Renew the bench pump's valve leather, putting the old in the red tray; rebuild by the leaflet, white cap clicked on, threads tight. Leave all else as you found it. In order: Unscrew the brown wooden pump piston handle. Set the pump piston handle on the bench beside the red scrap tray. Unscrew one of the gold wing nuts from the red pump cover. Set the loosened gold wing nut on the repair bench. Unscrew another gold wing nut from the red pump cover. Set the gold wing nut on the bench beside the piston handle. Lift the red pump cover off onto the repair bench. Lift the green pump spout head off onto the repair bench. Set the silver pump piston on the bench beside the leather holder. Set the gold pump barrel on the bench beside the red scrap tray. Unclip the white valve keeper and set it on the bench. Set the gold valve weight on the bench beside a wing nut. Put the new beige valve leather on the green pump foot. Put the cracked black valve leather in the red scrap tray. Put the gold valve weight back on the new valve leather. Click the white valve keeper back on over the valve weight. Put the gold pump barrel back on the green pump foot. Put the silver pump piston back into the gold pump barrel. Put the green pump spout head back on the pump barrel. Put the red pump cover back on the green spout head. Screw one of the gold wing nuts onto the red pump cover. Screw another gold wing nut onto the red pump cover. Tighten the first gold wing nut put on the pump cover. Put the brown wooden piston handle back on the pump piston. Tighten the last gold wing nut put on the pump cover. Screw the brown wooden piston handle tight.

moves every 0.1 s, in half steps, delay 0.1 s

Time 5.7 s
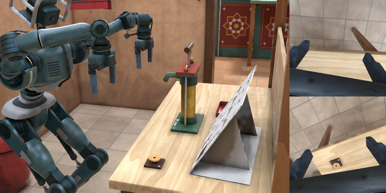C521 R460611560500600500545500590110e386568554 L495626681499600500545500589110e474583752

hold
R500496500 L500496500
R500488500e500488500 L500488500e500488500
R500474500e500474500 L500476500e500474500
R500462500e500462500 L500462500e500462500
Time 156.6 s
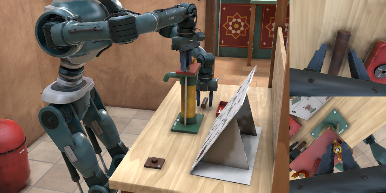C521 R536604586499600501428500431016e482552533 L564665640500600500595500470044e526584700

hold
R500500498498500500524 L500500498500500500466
hold
hold
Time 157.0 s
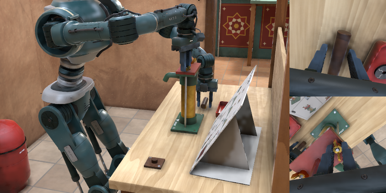C521 R536604585499600500428500431022e482552533 L564666640500600500595500470038e526585699

hold
hold
hold
R501498494500498500500
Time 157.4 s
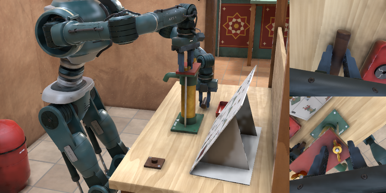C521 R536604585499600500428499431040e482552533 L564666640500600500595500470022e526585699

R508492471500492500500
R510486449500488498500e482490478
R494490444500486498500
R473496460500484500500
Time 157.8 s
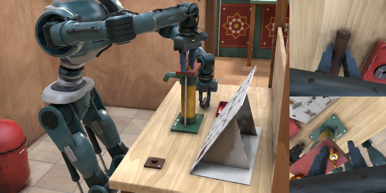C521 R537602577500600500433500425041e479551529 L564666640500600500595500470022e526585699

R456500488500484502500
R448500515500482500500
R459502535500482500500
R479500547500482502500
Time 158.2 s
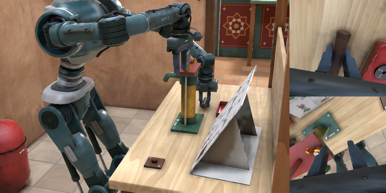C521 R529602577501600500442500419040e475551525 L564666640500600500595500470022e526585699

R508500546500484502500
R532500535500484500500
R553502510500482500500
R562500483500482500500e520498526
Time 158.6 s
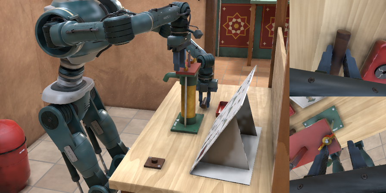C521 R531602585500600499452499413040e479551530 L564666640500600500595500470022e526585699

R548500460500484500500
R523500451500484498500
R492502456500484498500
R470502466500484500500
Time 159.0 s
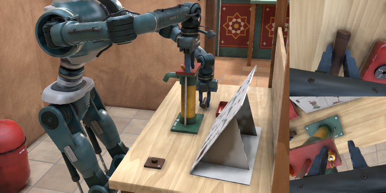C521 R539602578500600500463500407041e481552532 L564666640500600500595500470022e526585699

R450502486500484500500
R443500512500484500500
R459500535500482502500
R487500546500482502500
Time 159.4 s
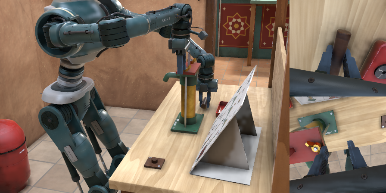C521 R530602576501600500474500404040e475553525 L564666640500600500595500470022e526585699

R520502543500482502500
R541502530500482500500e533494541
R559502509500484500500
R563500489500484498500
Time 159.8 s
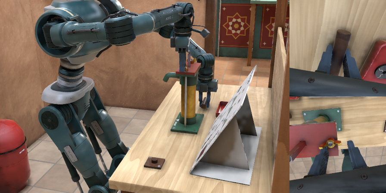C521 R534603583500600499486499401039e480552530 L564666640500600500595500470022e526585699

R545500466500484500500
R513500454500484500500
R482500456500484498500
R461500470500484498500
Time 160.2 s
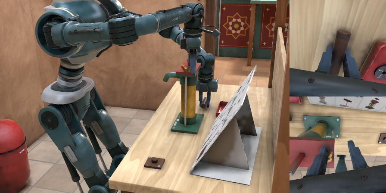C521 R540603576500600500499500400040e480553531 L564666640500600500595500470022e526585699

R449502492500484500500
R449502513498484502500e481494480
R467500534500482502500e498492500
R493498548500482500500
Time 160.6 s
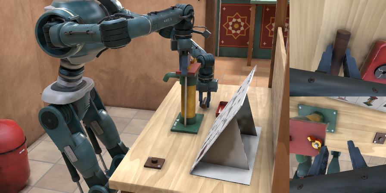C521 R532603576500600499509499400040e476553526 L564666640500600500595500470022e526585699

R526500546500482500500
R549500534500482500500 L500500502
R557500509502484502500
R550500495502486498500
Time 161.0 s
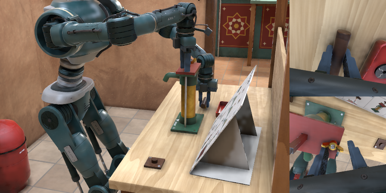C521 R538603583499600499524500403041e483553534 L563666640500600500595500470022e526585699

R510504502500492498500
R471506515
R469504514
R486500508
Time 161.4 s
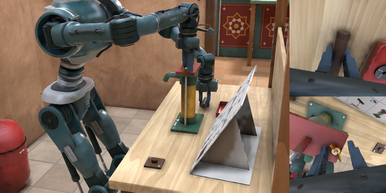C521 R537604585500600499527500404040e483554534 L564666640500600500595500470022e526585699

hold
hold
R500500500500500500478
hold
hold
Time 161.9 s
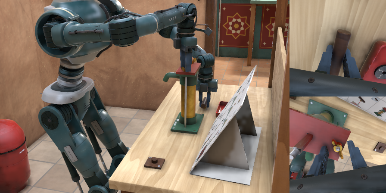C521 R536604585500600500527500404035e482554533 L564666640500600500595500470022e526585699

hold
hold
hold
R500500500500510500500
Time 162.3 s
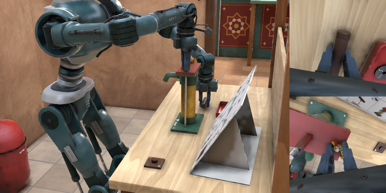C521 R536604585500600499527500404018e482554533 L564666640500600500595500470022e526585699

R500500500500548500500e498490500
R500500500502586500500
R500500500502606500500
R500500500500608500500e498494500
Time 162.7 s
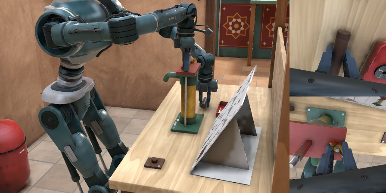C521 R536604585500600500495500400018e482553533 L564666640500600500595500470022e526585699

R500500500500612500500
R500500500500612500500e500490502
R500500500500612500500
R500500500500612500500e496488499
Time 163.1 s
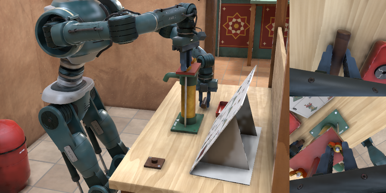C521 R536604585500600500427500432019e482551533 L564666640500600500595500470022e526585699

R500500500502612500500
R500500500502610500500
R500500500500610500500e498486502
R500500500500612500500
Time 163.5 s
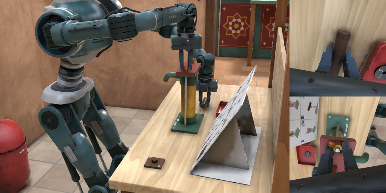C521 R536604585500600500400500505020e482550533 L564666640500600500595500470022e526585699

R500500500500612500500
R498500500502612500500
R498500500502612500500e498488502
R498500500502610500500
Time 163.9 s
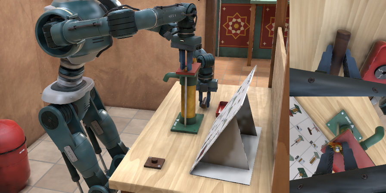C521 R536604585500600500433501574020e481548534 L564666640500600500595500470022e526585699

R498500500500612500500
R498500500502612500500e498486502
R498500500502612500500
R498500500502612500500
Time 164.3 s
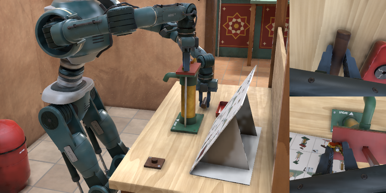C521 R536604585500600500505500600020e481545534 L564666640500600500595500470022e526585699

R498500500500612500500e497486504
R498500500500610500500
R498500500502596500500
R498498500502572500500
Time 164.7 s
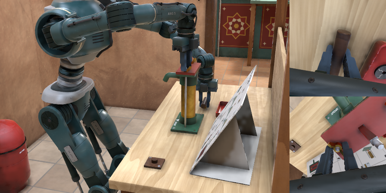C521 R536604585500600499579500561020e480542535 L564666640500600500595500470022e526585699

R498498500500542500500e499488504
hold
hold
R498498502502498500500
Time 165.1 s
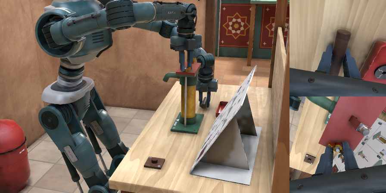C521 R536604585500600499592500539021e480541535 L564666640500600500595500470022e526585699

R498498502500474500500
R498498500500450500500
R498490500500438502500
R500484500500438502504
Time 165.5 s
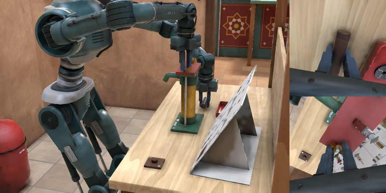C521 R536604585501600500583500555018e480542535 L564666640500600500595500470022e526585699

R500480500500430500500e500494502
R500480500500420500500
R500488500500404500500
R502496500500394500500
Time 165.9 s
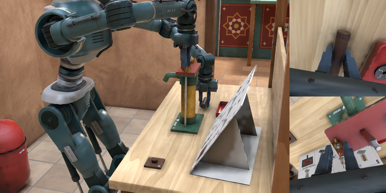C521 R536599585500600500539500592022e480543535 L564666640500600500595500470022e526585699

R500500500498388500500e502512498
R500500500498388500500
R500500500498388500500e502510498
R500500500500388500500
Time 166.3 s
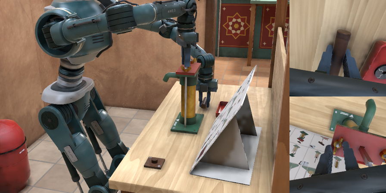C521 R536599585500600500471500596022e481545534 L564666640500600500595500470022e526585699

R500500500500386500500e500506498
R500502500500388500500
R500500500498388500500
R500500500498388500500
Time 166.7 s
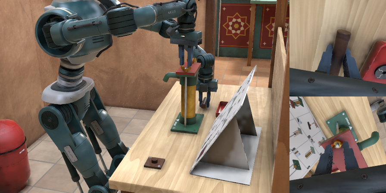C521 R536599585500600500407500536022e481548534 L564666640500600500595500470022e526585699

R500500500498388500500e502506500
R500502500500390500500
R500510500500400500500
R500518500500418500500
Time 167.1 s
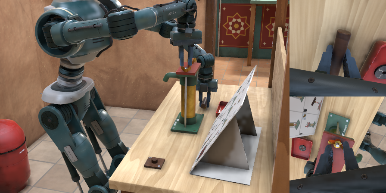C521 R536599585500600500405500468022e481549534 L564666640500600500595500470022e526585699

R500520500498444500500
R500518500e500502500
R500512500500530500500e502496502
R500504500502580500500e496494497
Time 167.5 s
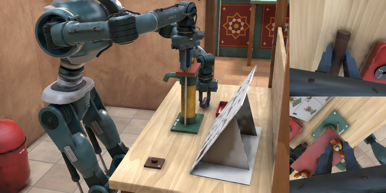C521 R536604585500600499425500434022e482551533 L564666640500600500595500470022e526585699

R500500500502608500500
R500500500500614500500
R500498500500616500500e500490502
R500498500500616500500
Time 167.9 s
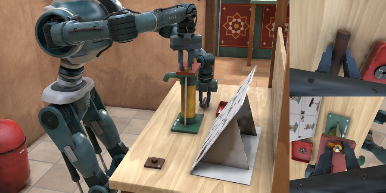C521 R536604585500600500400500491024e482551533 L564666640500600500595500470022e526585699

R500498498502614500500e500490502
R500498498502614500500
R500498498500616500500e498486502
R498498498500616500500
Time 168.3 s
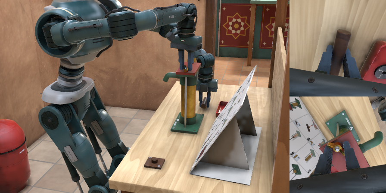C521 R536604585500600500432500573024e482548534 L564666640500600500595500470022e526585699

R498498498502618500500
R498498500502618500500e498486502
R498498500500616500500
R498498500500616500500
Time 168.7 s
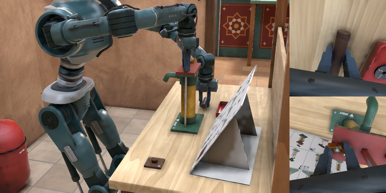C521 R536604585500600500506500600025e481546534 L564666640500600500595500470022e526585699

R498498500502616500500e496486501
R498498500502618500500
R498498500500618500500
R498498500500618500500e497484504
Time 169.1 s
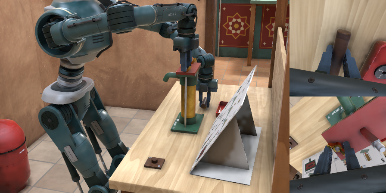C521 R536604585500600500568500573025e481544535 L564666640500600500595500470022e526585699

R498498500502608500500
R498498502502594500500
R498498500502574500500
R498498500502560500500
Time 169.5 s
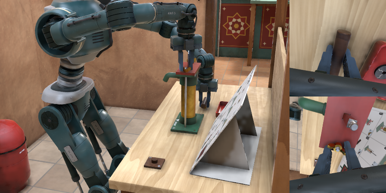C521 R536604585500600499599500512027e480542535 L564666640500600500595500470022e526585699

R500498500500550500500e497488504
R500498500500540500500
R500498500500528500500
hold
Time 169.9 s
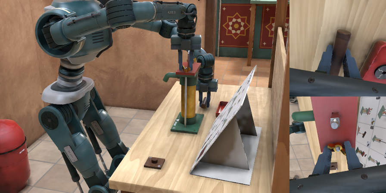C521 R536604585500600499599500484028e480540536 L564666640500600500595500470022e526585699

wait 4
R500496498
hold
hold
R500480498500514500524 L500484500
R497460495500510500500 L500464500e505476507
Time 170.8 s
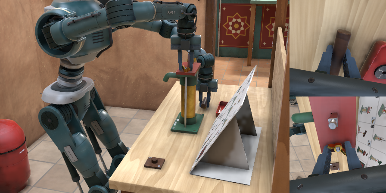C521 R536604585500600499598500482029e480540536 L564666640500600500595500470022e526585699

R483438485500488500500 L500428498500498498500e508458514
R465432469500460500500 L498402498e506450520
R443440445500432500500 L497376493500496500500e506442520
R428458427500414500500 L496368491500494502500e506438513
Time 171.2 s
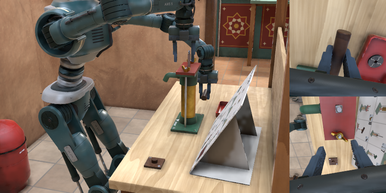C521 R533593582500600500600500492053e476536533 L564653640501600500596499471022e527578702

R420478418500404502500 L494362487500494502500
R421490420500400502500 L491364482500494502500
R419498420498398502500e415526433 L488368477500492500500
R419502420498402502500e408528438 L484370468502492500500
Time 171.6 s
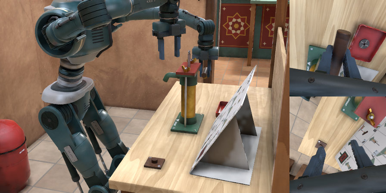C521 R518586566500600500584500555053e461538517 L562625637500600500597500475022e528565704

R423506422498416502500e410530448 L478374455502494500500
R430508428500432502500 L474378444500492500500
R449506448500454502500 L467396429500492500500
R469504470500474502500 L459412413500494502500e495448420
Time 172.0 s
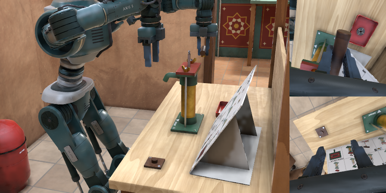C521 R502587550501600500538500593053e442544506 L558598629501600500598499480022e529553697

R485504485 L452430397500494502500e492456403
L451448391500494500500e484464401
L454472400e483478409
L463488418498498500500e483490426
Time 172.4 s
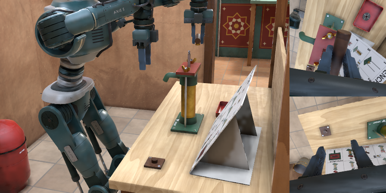C521 R498588545500600500527500596053e437546504 L549583609500600501599500485022e527544678

L475506449498498500500e490500455
L489518473
L496516491
hold
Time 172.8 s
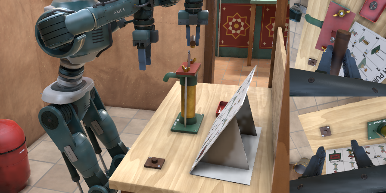C521 R498588546500600500527500596053e437546504 L544583596500600501599500486022e524543667

hold
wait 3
R500502500
hold
hold
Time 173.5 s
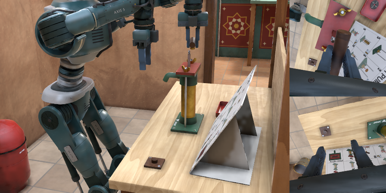C521 R498588546500600500527500596053e437546504 L543584596500600500599500486022e525544667

hold
L500500502
L497502506
L492502509500498500500
L492502509
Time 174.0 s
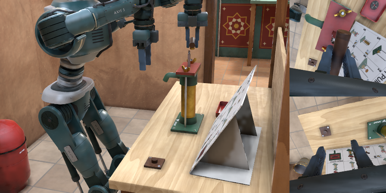C521 R498588546500600500527500596053e437546504 L543584597500600500599500487022e525544669

L492502509
L492504509
L492504509
L493504505
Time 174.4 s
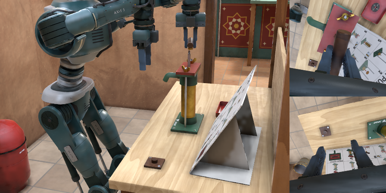C521 R498588546500600500527500596053e437546504 L541585599500600500599500487022e525544670

L498508502
L500510500
L500512502
L500512502
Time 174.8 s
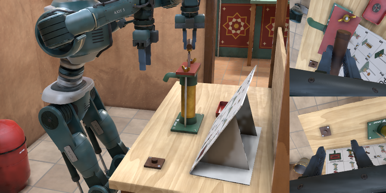C521 R498588546500600500527500596053e437546504 L541586599500600500599500487022e526545671

L500512500
L500508498
hold
hold
